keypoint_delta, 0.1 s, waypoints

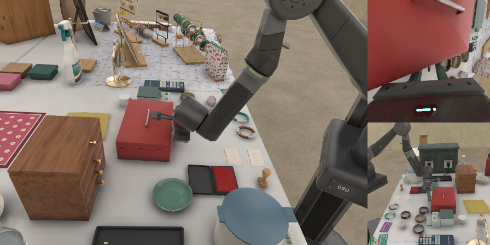R 24 552 704, -11 77 63, -1 -63 78, 34. Camera 1347, 5 59 81, 100 -8 0

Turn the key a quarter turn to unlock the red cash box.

R500479538500525416500559435
